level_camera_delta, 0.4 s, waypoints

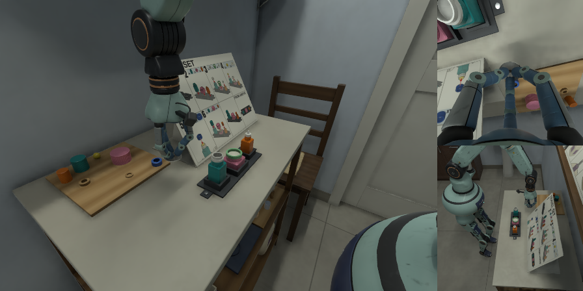R -110 259 414, -1 100 1, -98 -1 -19, 7, tips 0 -11 146, 10 6 146, -10 6 146. Base. Camera 1144, 1 50 86, 100 -1 0

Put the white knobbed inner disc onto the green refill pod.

R615471531500500499493t500505498i495497497m506496497 B500500500
